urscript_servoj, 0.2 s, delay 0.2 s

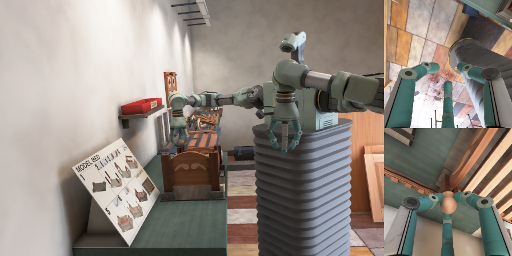R joints 35 85 -29 109 -131 119 114, 362 -502 153, 2 1 -100, 67 74 2, 22, tips 0 -18 146, 18 10 145, -16 7 145. L joints 97 49 -74 124 -119 126 -46, 389 205 253, 1 -6 -100, 18 -98 6, 38, tips 0 28 147, 23 -13 147, -23 -13 146. Torso joints 350. Base. Camera 1166 828 506, -55 -82 -17, -82 57 -8
servoj([0.6188, 1.4893, -0.4980, 1.9083, -2.2899, 2.0732, 1.9811]) # right
rq_move(216) # right
set_thumb([0.000, -0.018, 0.146]) # right
set_index([0.018, 0.010, 0.145]) # right
set_middle([-0.016, 0.007, 0.145]) # right
servoj([1.6911, 0.8596, -1.2968, 2.1716, -2.0730, 2.1991, -0.8089]) # left
rq_move(187) # left
set_thumb([0.000, 0.028, 0.147]) # left
set_index([0.023, -0.013, 0.147]) # left
set_middle([-0.023, -0.013, 0.146]) # left
set_torso([0.350])
set_base([0.000, 0.000, 0.0000])

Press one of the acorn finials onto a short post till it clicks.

servoj([0.6194, 1.4877, -0.5013, 1.9099, -2.2952, 2.0807, 1.9797]) # right
rq_move(183) # right
set_thumb([0.000, -0.028, 0.146]) # right
set_index([0.026, 0.016, 0.146]) # right
set_middle([-0.024, 0.013, 0.146]) # right
servoj([1.6921, 0.8606, -1.2948, 2.1754, -2.0718, 2.2001, -0.8065]) # left
rq_move(186) # left
set_base([0.000, 0.000, 0.0001])
